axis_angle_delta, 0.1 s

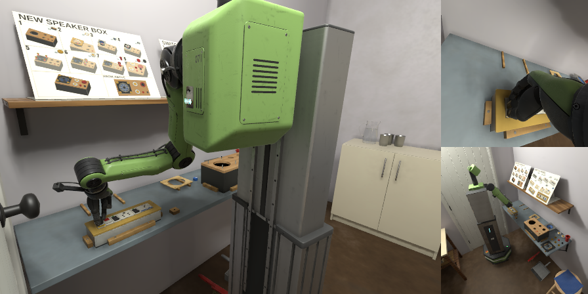R 290 -403 834, 2 5 -100, -28 -96 -5, 18, tips 15 30 125, 24 63 125, 6 64 125, -10 43 56. Base. Camera 311 381 1271, -52 -82 -25, -85 53 3

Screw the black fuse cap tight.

position: 0.0 0.0 0.0; rotation: 0.99 -0.04 0.09 0.1; gripper: 2.9; thumb: 0.0 -0.7 -0.1; index: 0.0 0.7 0.0; middle: 0.0 0.6 0.0; ring: 0.0 -0.2 0.4
base: 0.0 0.0 0.0
